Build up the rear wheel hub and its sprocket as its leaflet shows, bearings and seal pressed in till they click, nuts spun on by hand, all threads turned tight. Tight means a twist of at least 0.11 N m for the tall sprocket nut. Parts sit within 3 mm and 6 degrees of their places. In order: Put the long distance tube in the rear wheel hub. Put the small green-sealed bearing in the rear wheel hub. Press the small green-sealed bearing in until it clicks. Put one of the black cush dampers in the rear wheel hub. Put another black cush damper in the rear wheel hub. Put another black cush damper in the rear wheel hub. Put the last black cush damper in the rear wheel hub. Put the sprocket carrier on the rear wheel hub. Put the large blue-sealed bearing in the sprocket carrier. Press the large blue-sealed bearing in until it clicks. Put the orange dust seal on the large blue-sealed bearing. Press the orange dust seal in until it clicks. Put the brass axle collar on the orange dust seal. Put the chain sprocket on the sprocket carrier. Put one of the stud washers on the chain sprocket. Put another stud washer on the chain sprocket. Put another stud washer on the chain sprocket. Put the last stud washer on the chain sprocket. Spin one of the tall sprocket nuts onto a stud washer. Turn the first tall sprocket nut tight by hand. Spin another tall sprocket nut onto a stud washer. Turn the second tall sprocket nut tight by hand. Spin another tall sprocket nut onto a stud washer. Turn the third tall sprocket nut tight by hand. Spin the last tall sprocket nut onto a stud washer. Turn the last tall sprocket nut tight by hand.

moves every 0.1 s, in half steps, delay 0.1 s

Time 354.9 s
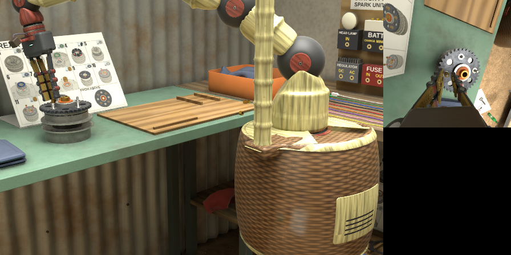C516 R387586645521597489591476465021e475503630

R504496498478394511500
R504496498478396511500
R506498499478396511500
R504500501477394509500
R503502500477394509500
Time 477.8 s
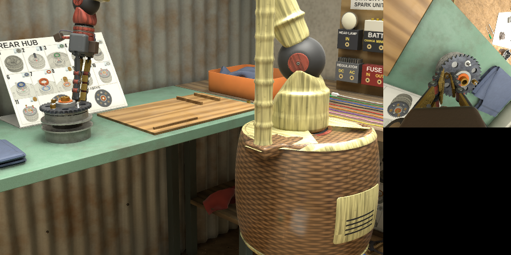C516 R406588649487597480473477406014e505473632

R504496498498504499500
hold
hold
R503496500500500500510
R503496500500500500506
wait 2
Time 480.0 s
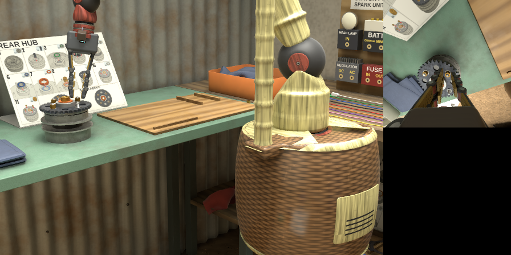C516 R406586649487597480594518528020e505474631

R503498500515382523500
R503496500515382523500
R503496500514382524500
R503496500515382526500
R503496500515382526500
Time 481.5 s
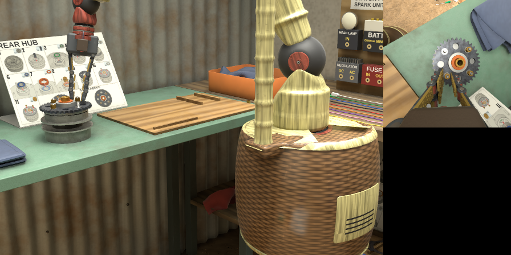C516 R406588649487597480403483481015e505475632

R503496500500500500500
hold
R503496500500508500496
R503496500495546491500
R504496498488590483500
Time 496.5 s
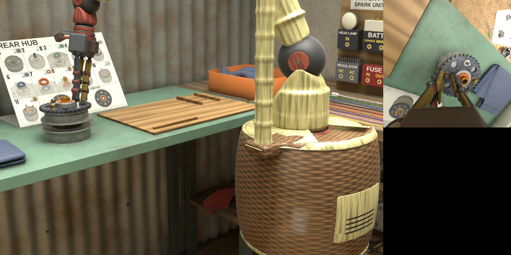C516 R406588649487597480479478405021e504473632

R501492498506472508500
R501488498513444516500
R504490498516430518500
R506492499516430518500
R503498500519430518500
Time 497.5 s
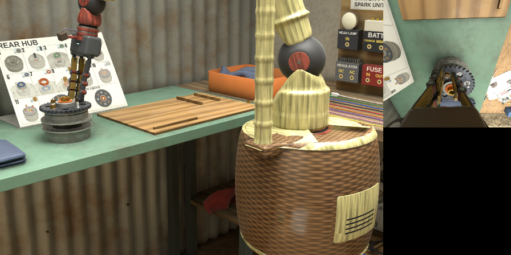C516 R406588648479597489572507430021e509470628

hold
hold
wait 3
R503498500500500500490
hold
hold
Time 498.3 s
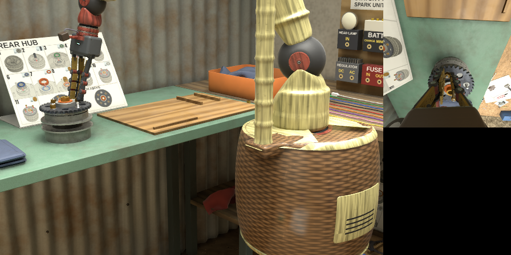C516 R406588648479597488573507431013e509470629

hold
R504498498500504500500
R504498498498518499500
R503498500493534496500
R503498500491544495500
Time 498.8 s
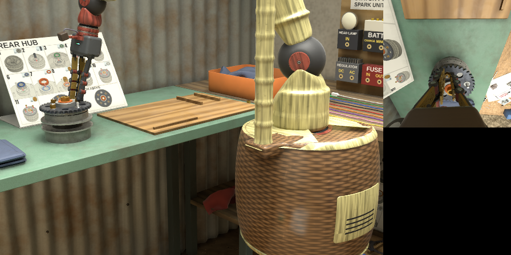C516 R406588648479597489564505424013e509470628

R503498500489546494500
R503498500491548495500
R503498500491548495500
R503496500491546495500
R503496500491542495500
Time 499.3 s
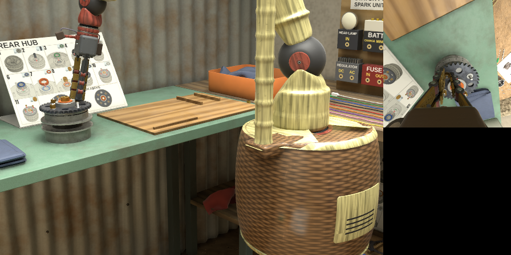C516 R407588648479597489529495404013e509470628

R503496500494528498500
hold
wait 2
R503496500500500500510
R503496500500500500508
hold
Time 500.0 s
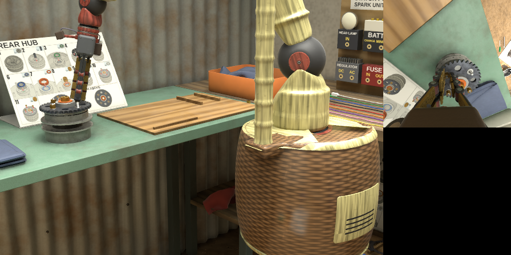C516 R407588648479597489517492402013e509470628

hold
hold
hold
hold
hold
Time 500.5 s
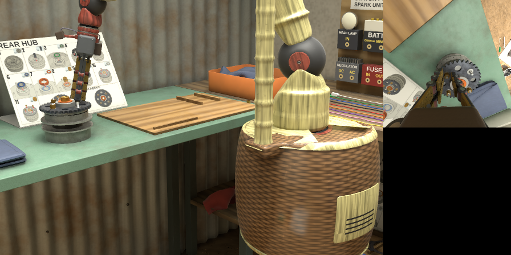C516 R407588648479597489517492402021e509470628

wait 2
R502492501503472503500
R502488501507442504500
R502490501508428506500
R503494500508428506500
R503500500508430506500
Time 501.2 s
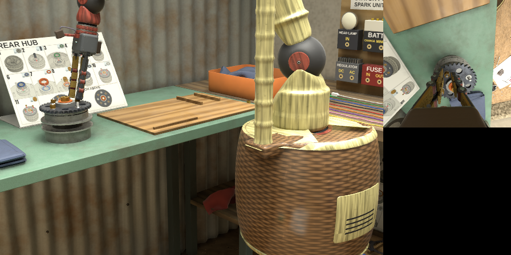C516 R406587648482597485559499419021e508471630

R503502500505430507500
R503504500505428507500
R502500501504432508487
R503498500503458505500
R505498497500484503500
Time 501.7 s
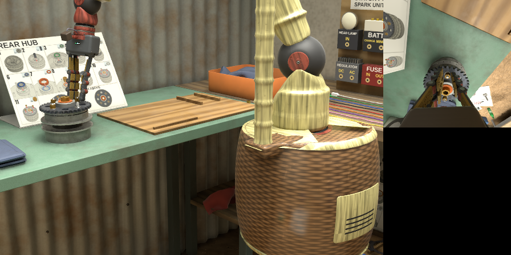C516 R406588649486597481593506463021e505473632

hold
R505498494500500500500
R504498495
hold
hold
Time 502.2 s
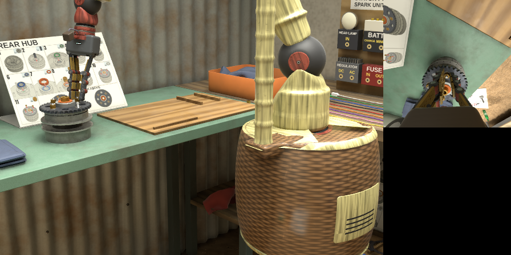C516 R406588649486597481593507464013e505473631

R501498498498504499500
R501498498498520496500
R501498498495538493500
R503498500494550492500
R503498500492552491500
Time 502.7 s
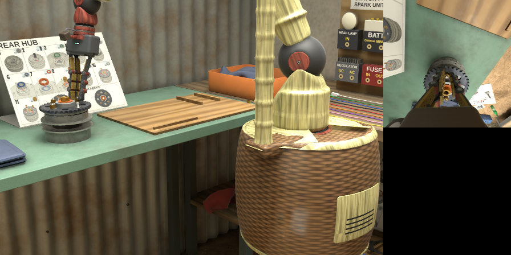C516 R406588649486597481583501444013e505473631

R503498500493552489500
R503498500493548489500
R503498500495532493500
hold
hold
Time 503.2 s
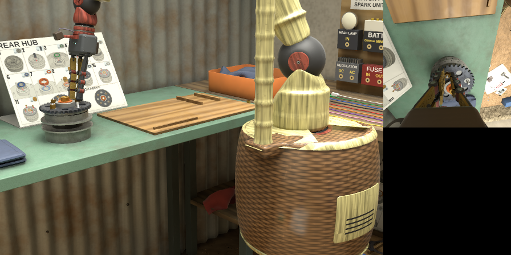C516 R406588649486597481561493421014e505473631

hold
R504498498500502500510
R504498498500502500507
hold
R503498500500500500500
R503496500
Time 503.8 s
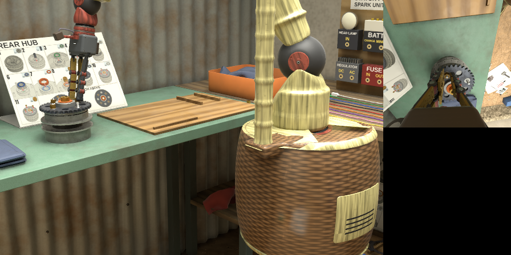C516 R406588648486597481561493421020e505473631

hold
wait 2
R530492517500500500507
R559490536
R586488553501502498500
R597490562
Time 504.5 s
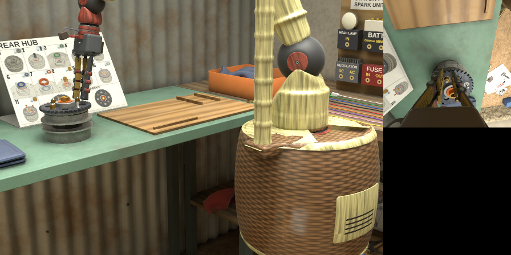C516 R414587653486597481561493421021e512470633

R603494564504502498500
R604498566505502497500
R606496567504502495500
R606496570504502495500
R606496570505502494500
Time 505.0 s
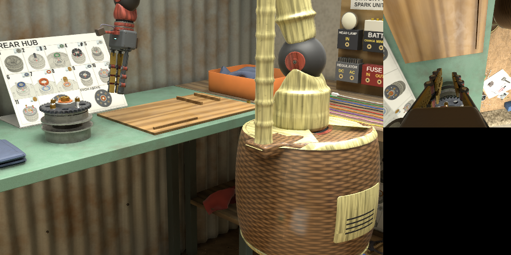C516 R440587670487598484559494419028e527463636

R604496569507502495500
R606496567507502495500
R607498568505504494500
R606498567505504494500
R604496569505502494500
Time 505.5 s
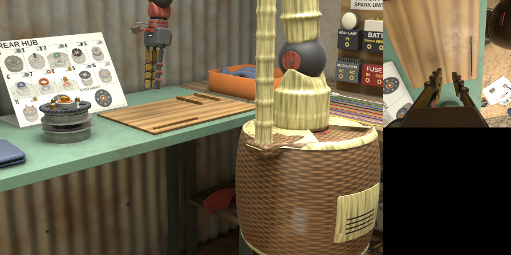C516 R467587688490599488556496417028e539459638

R604496569505502494500
R606496570505502494500
R607498568507502495500
R606498570507502495500
R606496570505504494500
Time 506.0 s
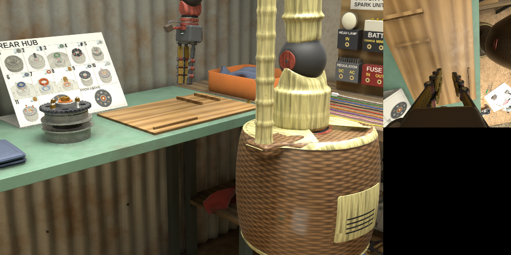C516 R494587705493599492554497416028e549458640

R606496570505504494500
R606496570505502494500
R606496570507502495500
R606496570507502495500
R604500569505502494500
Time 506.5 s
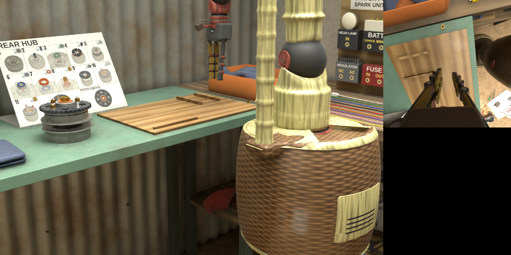C516 R521587723495600496552499414028e556459646

R600516567505502494500
R594538562
R576564550504502495500
R553582533504502495500
R527582517504502495500
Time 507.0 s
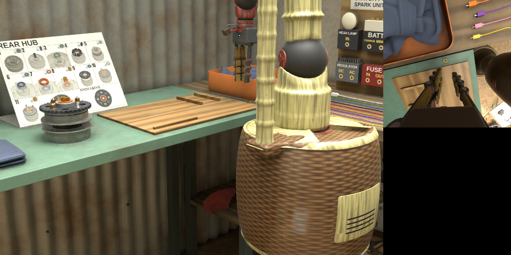C516 R544597738498600498550499414028e560465659

R512568505
R503538500504500498500
R500512497
hold
hold
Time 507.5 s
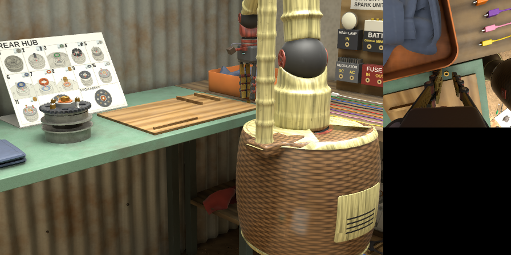C516 R547609739500600500550500413028e560468664

hold
hold
R498498499
R497498497
hold
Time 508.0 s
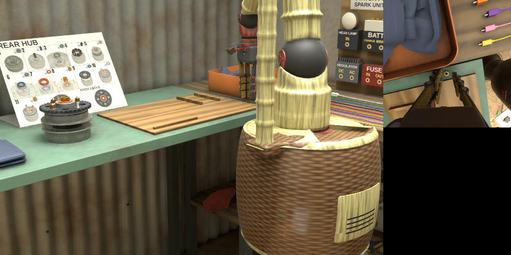C516 R546609739500600500550500413028e560468664

hold
hold
R502506501500502500500
R505516504500504500500
R504518501
R501514498
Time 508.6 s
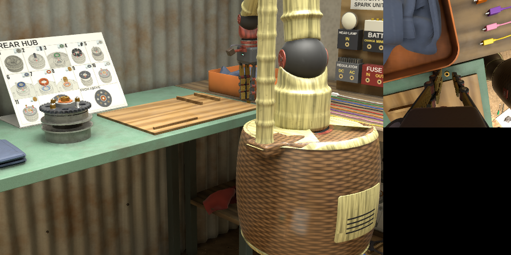C516 R547612740500600500548500412028e560470666

hold
hold
hold
R501496498500500500483
hold
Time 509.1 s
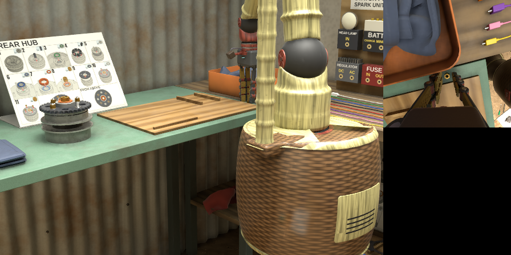C516 R547613740500600500548500412028e560470667

hold
hold
hold
hold
R500498497501500498496
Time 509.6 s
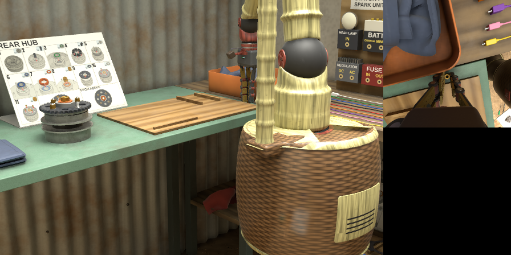C516 R547613740500600500548500412013e560470667

hold
R500498497500500500496
R500498497500500500505
hold
hold
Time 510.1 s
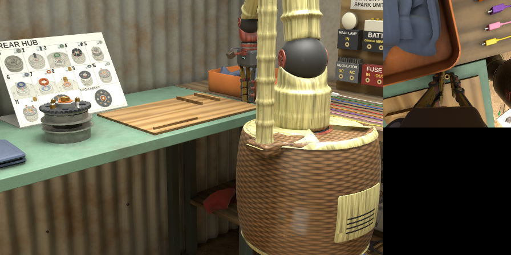C516 R547613740500600500548500412013e559470667

R498464496500488500500
R497428495500472500500
R489394491502450501500
R480384481499432502500
R462386468497418500500
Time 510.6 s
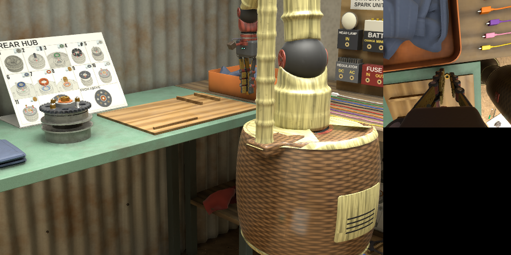C516 R546601739500600501564500423013e560465659

R443400456498410499500
R425434437498406499500
R412462424497404500500
R407486420497402500500
R409494422497400503500
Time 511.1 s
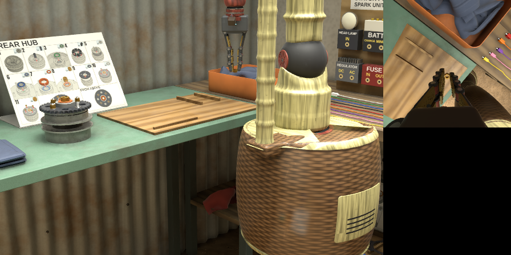C516 R530581726501600501600499491013e558457642

R412498424497400503500
R414498426497402503500
R415498427499402502500
R415498427499402502500
R417496428497402503500
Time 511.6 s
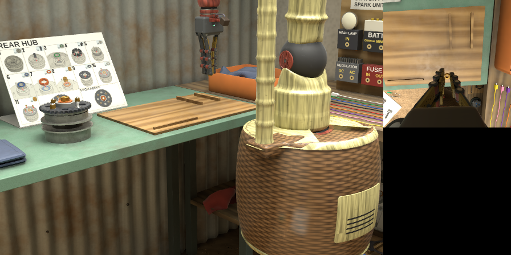C516 R507580707501600501570499571013e554455633

R418496429496400502500
R420498431497400503500
R420498431499402502500
R418498429499402502500
R418496429497400503500
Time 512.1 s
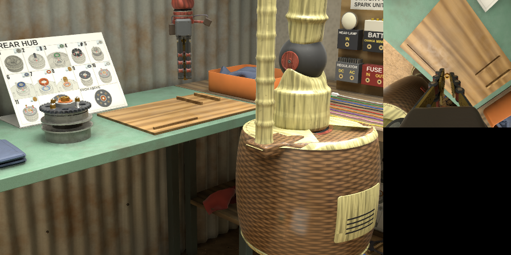C516 R483580688501600501482499598013e548455628

R418498429496400502500
R418498429496402502500
R414498428499402502500
R414498426497402503500
R412498424497400503500
